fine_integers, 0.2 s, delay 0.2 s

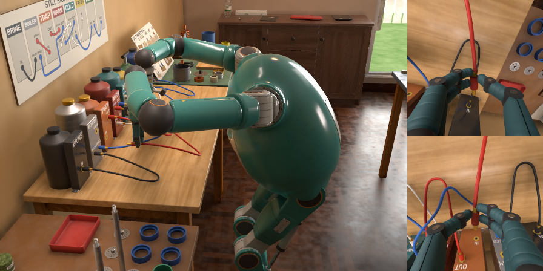R 471 -63 163, 5 0 -100, 16 99 1, 7, tips 0 -13 145, 12 10 146, -12 13 146. L 465 140 165, 6 1 -100, -13 99 0, 7, tips 0 12 144, 12 -11 146, -12 -14 146. Base. Camera 161 1375 821, 6 -89 -45, -100 -5 -2
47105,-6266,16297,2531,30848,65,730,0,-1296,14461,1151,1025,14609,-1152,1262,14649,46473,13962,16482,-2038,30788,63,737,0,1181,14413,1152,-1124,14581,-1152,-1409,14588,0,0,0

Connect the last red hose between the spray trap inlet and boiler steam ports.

52418,-6108,14300,1920,30993,-2019,0,0,1125,13176,1151,-790,13705,-1151,-752,13738,48976,14963,15972,-2628,30750,79,0,0,-1014,13225,1152,712,13741,-1152,426,13788,-7,-24,0
